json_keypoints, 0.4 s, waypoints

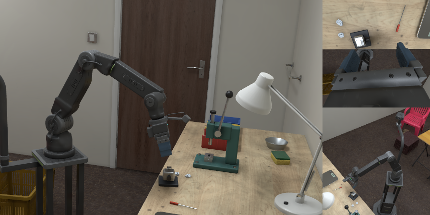R 462 231 156, 27 18 -94, 83 -54 14, 94. Camera 1647 -599 699, -80 54 -26, 54 84 6
{"arm": {"points": [429.0, 209.5, 269.3, 414.8, 262.0, 148.1, 509.1, 199.9, 163.7]}}

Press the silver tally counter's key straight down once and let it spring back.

{"arm": {"points": [442.7, 232.0, 242.3, 428.6, 284.6, 121.2, 522.9, 222.5, 136.9]}}
